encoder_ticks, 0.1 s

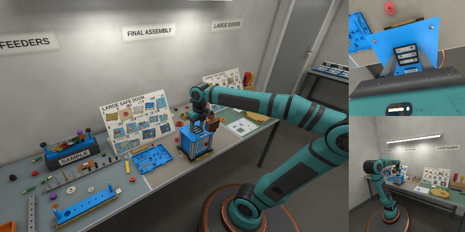R joints -3 -21 120 0 81 -163, 437 21 168, 0 0 -100, -24 -97 0, 55. Base. Camera 13 672 771, 56 -61 -56, -73 -68 1
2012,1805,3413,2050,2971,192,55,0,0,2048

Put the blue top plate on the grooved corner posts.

2012,1806,3417,2050,2966,192,45,0,0,2048
